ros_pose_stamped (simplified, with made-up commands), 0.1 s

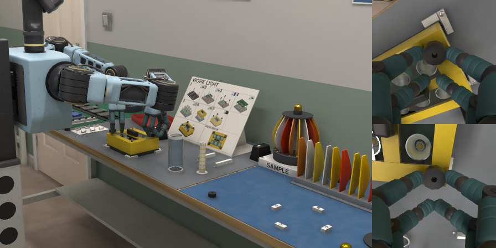R 503 -37 77, 0 0 -100, 99 12 0, 19, tips 18 -17 130, 19 18 131, -19 6 126, -19 -6 127. L 419 108 76, 0 0 -100, 48 88 0, 20, tips 18 19 131, 19 -18 131, -19 -12 129, -19 10 129. Base. Camera -575 -1484 604, 62 74 -26, 77 -64 2
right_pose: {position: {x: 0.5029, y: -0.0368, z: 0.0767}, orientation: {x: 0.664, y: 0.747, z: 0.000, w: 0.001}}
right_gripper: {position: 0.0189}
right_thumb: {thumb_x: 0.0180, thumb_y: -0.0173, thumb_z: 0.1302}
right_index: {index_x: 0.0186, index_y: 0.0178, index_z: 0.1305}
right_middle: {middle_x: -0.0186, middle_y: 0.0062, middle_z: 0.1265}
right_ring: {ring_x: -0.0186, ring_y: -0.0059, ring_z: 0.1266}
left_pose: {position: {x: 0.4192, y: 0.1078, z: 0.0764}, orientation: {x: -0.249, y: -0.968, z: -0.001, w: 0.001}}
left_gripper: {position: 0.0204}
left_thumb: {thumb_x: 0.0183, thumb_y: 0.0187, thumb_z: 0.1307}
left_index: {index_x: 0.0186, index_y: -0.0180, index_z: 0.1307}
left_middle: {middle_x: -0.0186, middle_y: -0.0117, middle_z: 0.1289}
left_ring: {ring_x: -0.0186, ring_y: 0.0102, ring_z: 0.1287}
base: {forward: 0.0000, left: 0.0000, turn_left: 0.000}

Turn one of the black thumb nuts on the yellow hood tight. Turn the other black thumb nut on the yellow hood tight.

right_pose: {position: {x: 0.4914, y: -0.0349, z: 0.0765}, orientation: {x: 0.862, y: 0.507, z: 0.000, w: 0.001}}
right_gripper: {position: 0.0044}
right_thumb: {thumb_x: 0.0191, thumb_y: -0.0043, thumb_z: 0.1262}
right_index: {index_x: 0.0186, index_y: -0.0009, index_z: 0.1225}
right_middle: {middle_x: -0.0186, middle_y: -0.0004, middle_z: 0.1237}
right_ring: {ring_x: -0.0186, ring_y: 0.0006, ring_z: 0.1238}
left_pose: {position: {x: 0.4110, y: 0.1002, z: 0.0769}, orientation: {x: -0.540, y: -0.842, z: 0.000, w: 0.002}}
left_gripper: {position: 0.0047}
left_thumb: {thumb_x: 0.0183, thumb_y: 0.0051, thumb_z: 0.1257}
left_index: {index_x: 0.0186, index_y: 0.0017, index_z: 0.1227}
left_middle: {middle_x: -0.0186, middle_y: 0.0003, middle_z: 0.1235}
left_ring: {ring_x: -0.0186, ring_y: -0.0022, ring_z: 0.1231}
base: {forward: 0.0002, left: -0.0002, turn_left: 0.000}
